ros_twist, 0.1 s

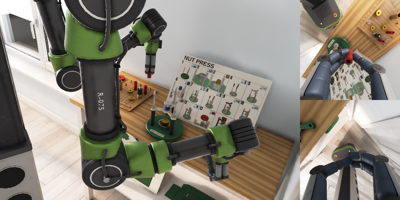R 422 -255 120, 0 0 -100, -28 -96 0, 0, tips 0 -4 128, 12 4 130, -12 5 130. L 469 223 260, 1 1 -100, 52 85 1, 5, tips 0 12 144, 12 -10 147, -12 -11 146. Base. Camera -88 -629 770, 47 70 -55, 85 -52 7

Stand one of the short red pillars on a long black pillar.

right_twist: {linear: {x: 0.000, y: 0.000, z: 0.000}, angular: {x: 0.00, y: 0.00, z: 0.00}}
right_gripper: {position: 0.000}
right_thumb: {thumb_x: 0.000, thumb_y: 0.000, thumb_z: 0.000}
right_index: {index_x: 0.000, index_y: 0.000, index_z: 0.000}
right_middle: {middle_x: 0.000, middle_y: 0.000, middle_z: 0.000}
left_twist: {linear: {x: -0.025, y: -0.162, z: -0.004}, angular: {x: -0.03, y: -0.06, z: -0.38}}
left_gripper: {position: 0.000}
left_thumb: {thumb_x: 0.000, thumb_y: 0.000, thumb_z: 0.000}
left_index: {index_x: 0.000, index_y: 0.000, index_z: 0.000}
left_middle: {middle_x: 0.000, middle_y: 0.000, middle_z: 0.000}
cmd_vel: {linear: {x: 0.000, y: 0.000}, angular: {z: 0.00}}
